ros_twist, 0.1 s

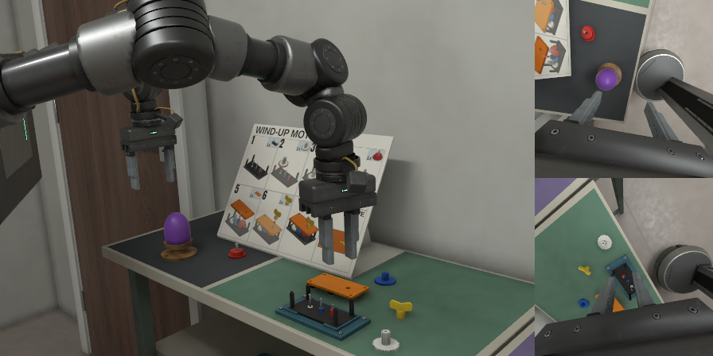R 651 -300 944, 0 0 -100, -97 -25 0, 30. L 368 135 989, 0 -1 -100, -86 -50 0, 75. Camera 404 -1105 1271, 17 96 -23, 98 -18 -6

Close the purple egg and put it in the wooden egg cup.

finished: true
